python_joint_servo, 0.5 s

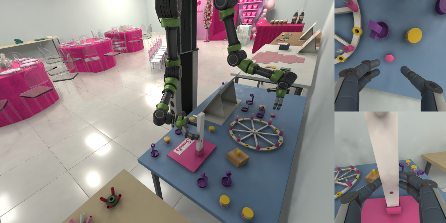R joints 51 -7 78 74 -102 -14, 460 -332 160, 94 24 -25, 25 -97 0, 30, tips 0 -24 144, 12 23 146, -12 23 146. L joints 7 15 69 -37 -99 -69, 513 340 92, 0 0 -100, -49 87 0, 44, tips 0 31 146, 12 -30 146, -12 -30 146. Torso joints 721. Base. Camera 937 -771 740, -73 41 -55, 53 84 -9
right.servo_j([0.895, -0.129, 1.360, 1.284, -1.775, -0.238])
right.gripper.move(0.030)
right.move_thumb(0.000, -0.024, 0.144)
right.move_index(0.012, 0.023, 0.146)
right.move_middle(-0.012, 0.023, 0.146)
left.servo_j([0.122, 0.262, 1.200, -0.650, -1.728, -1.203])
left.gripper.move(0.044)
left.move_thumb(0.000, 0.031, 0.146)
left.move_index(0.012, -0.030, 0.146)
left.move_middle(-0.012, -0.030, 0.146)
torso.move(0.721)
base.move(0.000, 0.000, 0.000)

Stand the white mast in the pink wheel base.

right.servo_j([0.895, -0.116, 1.321, 1.278, -1.768, -0.264])
right.gripper.move(0.017)
right.move_thumb(0.000, -0.022, 0.144)
right.move_index(0.012, 0.021, 0.145)
right.move_middle(-0.012, 0.021, 0.145)
left.servo_j([0.122, 0.263, 1.199, -0.650, -1.728, -1.202])
